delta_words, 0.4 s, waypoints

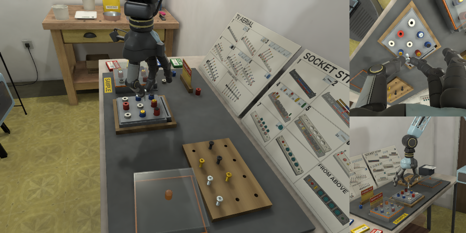R -66 346 575, 2 100 4, 50 -5 87, 9, tips 0 -17 176, 30 95 176, 0 15 178, -30 95 176. Camera 483, 5 61 79, 100 -7 0

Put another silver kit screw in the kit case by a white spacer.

R left 16 down 2 away 19 tipaway 0 close 9t500508497i500500500m500488495r500500499
